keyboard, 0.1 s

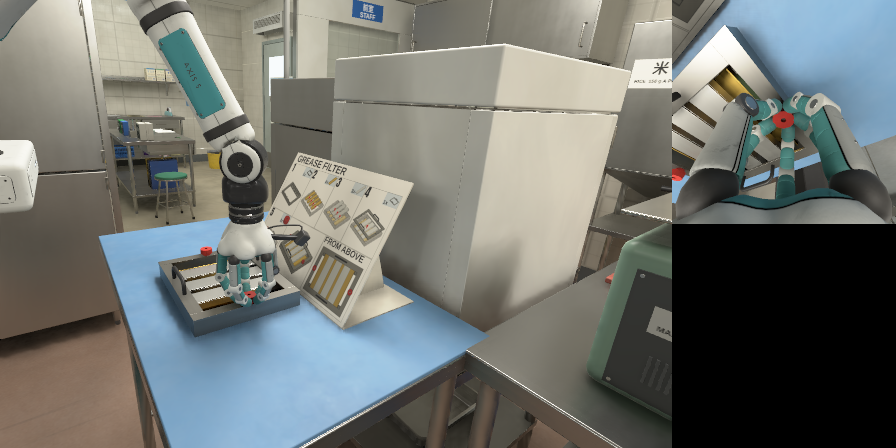R -147 357 629, 0 100 0, -80 0 -60, 21, tips 0 -18 147, 15 -9 146, 14 11 146, -6 18 146, -19 -2 146. Base. Camera 408, 1 32 95, 100 -4 0

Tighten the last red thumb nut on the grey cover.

> x15 thumb 0 -1 0 index 2 -3 1 middle 2 1 2 ring 0 2 1 little -2 1 1
